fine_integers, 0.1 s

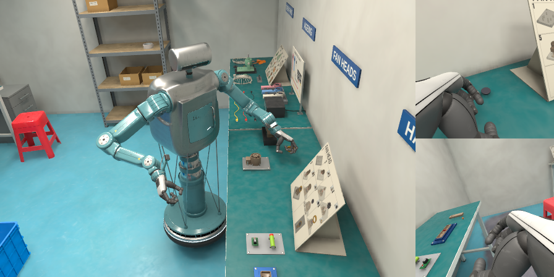R 458 -462 148, 78 38 -50, 44 -90 0, 17, tips 17 24 106, 17 69 107, 7 44 74. L 571 210 69, 33 -51 -79, -84 -54 0, 22, tips 17 -21 106, 17 -73 108, 6 -43 74. Base. Camera 1311 -1112 1045, -62 61 -50, 73 68 -7
45833,-46216,14831,-24728,-5741,-14273,1692,1707,2445,10614,1723,6901,10720,665,4371,7400,57069,21035,6897,23813,-12999,8075,2222,1687,-2080,10588,1675,-7278,10750,619,-4326,7389,0,0,0

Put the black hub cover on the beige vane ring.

45868,-46278,14776,-24737,-5727,-14269,1689,1695,2440,10614,1718,6915,10726,666,4373,7411,57075,20976,6919,23808,-13004,8082,2219,1678,-2060,10587,1678,-7284,10745,622,-4337,7327,-101,1784,-614
